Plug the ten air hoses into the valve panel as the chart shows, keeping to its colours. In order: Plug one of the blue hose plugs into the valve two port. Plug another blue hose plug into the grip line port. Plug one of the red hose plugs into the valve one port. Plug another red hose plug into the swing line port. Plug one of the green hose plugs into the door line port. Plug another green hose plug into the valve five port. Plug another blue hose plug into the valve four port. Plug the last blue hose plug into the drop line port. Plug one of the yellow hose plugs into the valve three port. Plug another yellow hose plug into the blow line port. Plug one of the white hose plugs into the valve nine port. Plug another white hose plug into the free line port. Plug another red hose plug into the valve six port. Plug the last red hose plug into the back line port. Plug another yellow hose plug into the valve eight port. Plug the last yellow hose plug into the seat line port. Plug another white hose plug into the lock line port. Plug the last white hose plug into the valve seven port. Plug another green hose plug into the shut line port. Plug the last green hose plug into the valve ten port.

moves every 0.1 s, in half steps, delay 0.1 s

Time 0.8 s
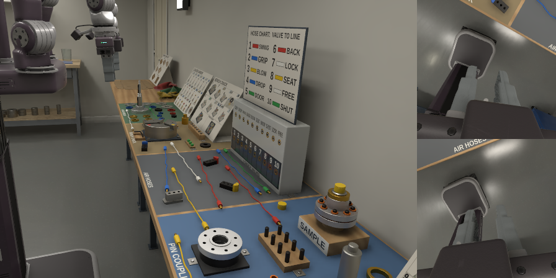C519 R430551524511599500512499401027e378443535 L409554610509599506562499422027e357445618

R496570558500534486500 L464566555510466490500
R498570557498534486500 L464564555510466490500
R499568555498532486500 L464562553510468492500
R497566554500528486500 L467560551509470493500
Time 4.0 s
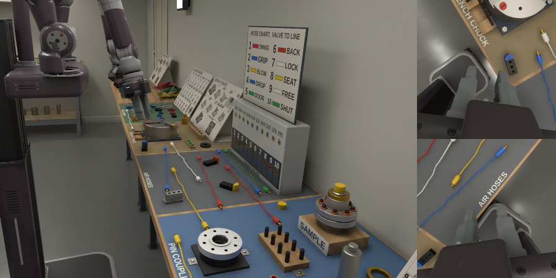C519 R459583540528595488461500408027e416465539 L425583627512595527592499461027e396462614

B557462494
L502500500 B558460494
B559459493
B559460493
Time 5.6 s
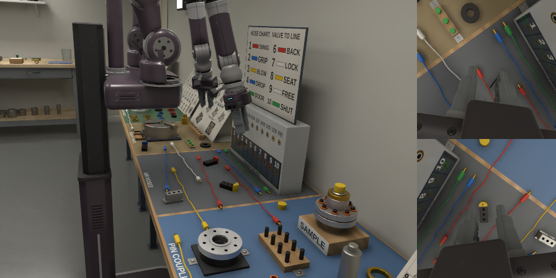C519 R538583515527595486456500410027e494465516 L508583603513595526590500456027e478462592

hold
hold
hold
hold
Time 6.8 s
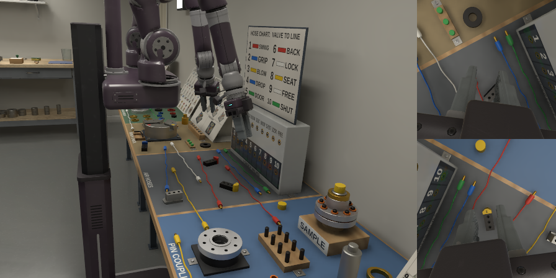C519 R542591516529593477440499420027e499474520 L512591606510593535596500473027e485471590

R527548507493532489500 L525548515513466495500
R525546509491534487500 L523546514514466497500
R523546506491534489500 L521546514514466497500
R523546506491532489500 L521546512514466497500
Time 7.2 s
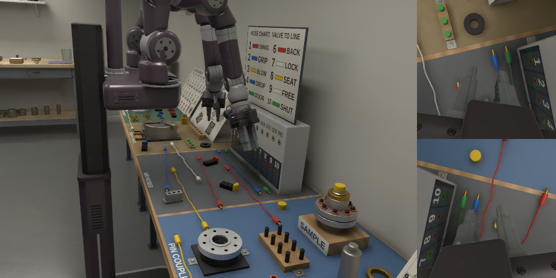C519 R548602517528589464422499437027e507487527 L517602609501589546600500498027e495484587

R523548506489532491500 L521548512514466499500
R521548508489532491500 L521548512512468501500
R519550508491530493500 L519550512512470501500
R518552506491528493500 L515552512512472501500
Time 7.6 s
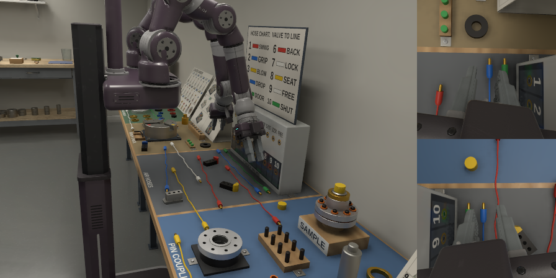C519 R553613519522584451410499457027e515501534 L522613611487584552598501522027e504499586

R512556503492520495500 L509556509508480501500
R508558503496512498500 L506558505504488498500
R502548502498506498500e523546512 L502548502502494498500e508536501
R500534500 L500534500
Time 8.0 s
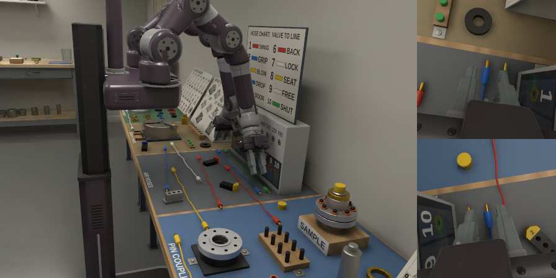C519 R555625519518582445405499468027e520514538 L523625612481582554594500533027e509512586

R498516500 L498518500
hold
hold
hold
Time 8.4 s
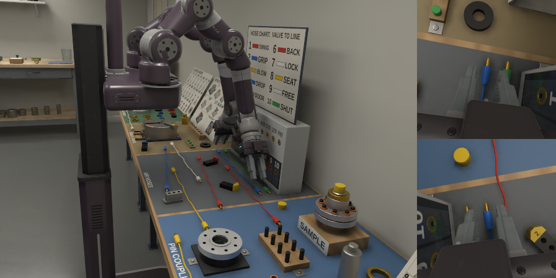C519 R555627519518582445405500468027e521516538 L523627612481582554594500533027e509515585

R500518504 L499518506
R501536506502500500500 L501536510
R499542506 L501544510498502500500
R499538506 L499540506
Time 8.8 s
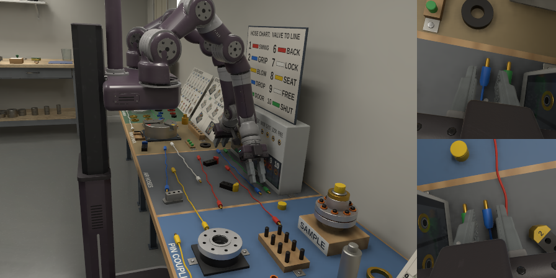C519 R556633520518582446405500468027e522521539 L524633614481582554595500533027e510521587

R498530504 L498532504
R498522502 L498522500
R498512500 L498512500
R498504500 L498504500
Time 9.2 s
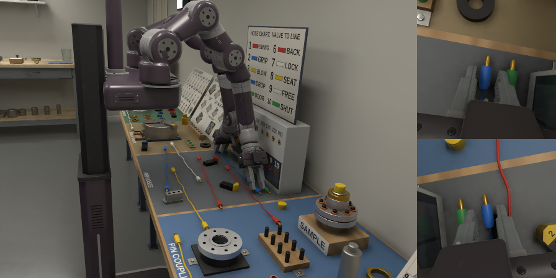C519 R556638520518582446405500468027e522527539 L524639614481582554595500532027e510526587

hold
hold
R498500500500500498473 L498500500500500500473
hold
hold
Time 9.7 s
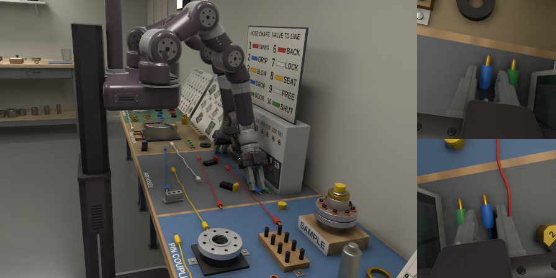C519 R556638520519582446405501468027e522527539 L524639614482582554595500532014e510526587

hold
hold
hold
hold
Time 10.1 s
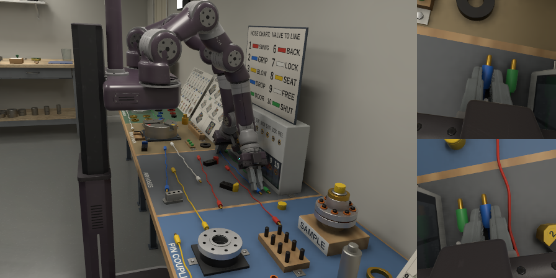C519 R556638520519582446405501468013e522527539 L524639614482582554595500532013e510526587

hold
R498484500 L498482500
R496464500 L496462500500502500500
R490434499500494500500 L490434495500508500500
R478414496500486502500 L479414490500514500500
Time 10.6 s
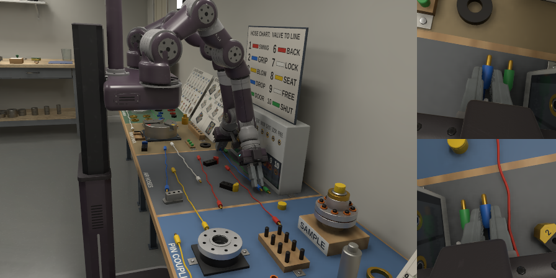C519 R555631520520582447406501466013e520519539 L523632614483582554596500529013e509518586

R467400493500476502500 L469402485500522500500
R459398490498470500500e451396485 L460398482502530502500
R455398489498466500500 L456396482502536502500
R455400491498464500500 L456398480500536500500
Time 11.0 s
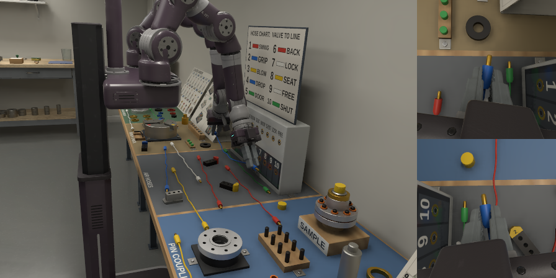C519 R548610519531582453415502447014e510497535 L516610610496582557600499508013e500496582

R454406493498462502500 L460406480500536502500
R462408498498462502500 L470408481502536502500
R489424509498464502500 L499424488502536502500
R524438522498464500500 L530438497502536502500e458452516
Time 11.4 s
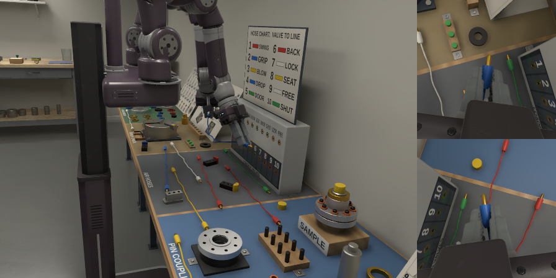C519 R541592519543582463434501425014e495480527 L511592606511582556598499481013e487477581

R557454532498464500500 L565454511502536500500e479470526
R577464538498468500500 L583464518500534500500
R567476531500476500500 L573474517500526500500
R546482521500482500500 L549482513500516500500
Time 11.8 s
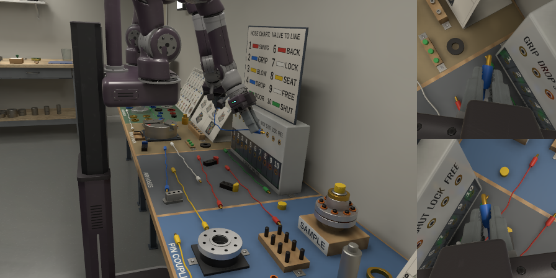C519 R554584526550582473452500412013e497475526 L525584609523583552591500459013e485472586

R521488510 L522490504500508498500
L504494500
hold
hold
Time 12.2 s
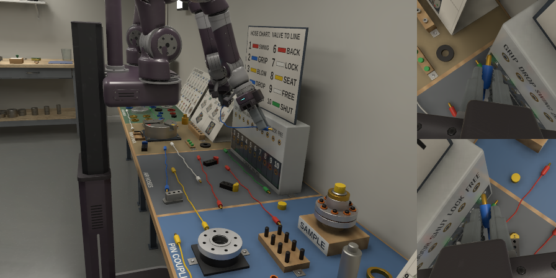C519 R557583527551582475456500410013e498474526 L528582609525582551590500456013e485472587

hold
B497500500
B487500500
B471500500
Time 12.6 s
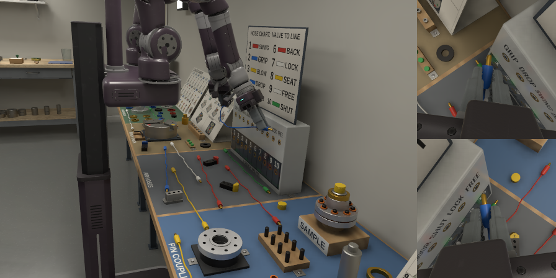C519 R556583527551582475455500410013e496474525 L528583609525583551590500456013e483472587

B457500500
B449500500
B448500500
B453500500
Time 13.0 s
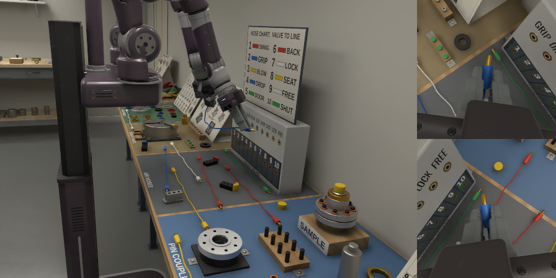C519 R535582520552582475456501410013e476474519 L506582602526582551590499456013e464472580

B466500500
B483500500
hold
hold
